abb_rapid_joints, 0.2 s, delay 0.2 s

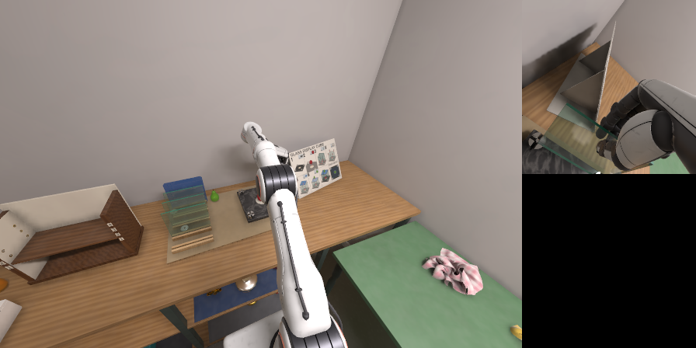R joints 8 51 48 -72 99 55, 761 -253 218, -10 -7 -99, 1 -100 7, 0, tips 22 53 176, 34 74 178, 10 74 178, -14 61 79, -31 59 72. Torso joints 588. Base. Camera 25 125 791, 76 -28 -59, -35 -94 0
MoveAbsJ [8.3,50.6,47.8,-72.1,99.4,54.8], vmax, fine, tool0;
g_MoveTo 0.0;
Set_thumb [22.0,53.5,176.4];
Set_index [34.0,74.2,177.7];
Set_middle [9.5,74.2,177.8];
Set_ring [-14.3,60.6,79.4];
Set_little [-31.1,59.2,72.4];
Set_torso [588.2];
Set_base [0.0,0.0,0.0];

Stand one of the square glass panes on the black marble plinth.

MoveAbsJ [8.4,46.1,56.0,-69.9,92.5,62.1], vmax, fine, tool0;
Set_thumb [25.0,73.5,169.4];
Set_index [31.0,65.2,174.7];
Set_middle [8.1,64.3,172.8];
Set_ring [-14.8,60.4,79.4];
Set_little [-30.4,59.2,72.4];
Set_base [0.0,-0.1,0.0];
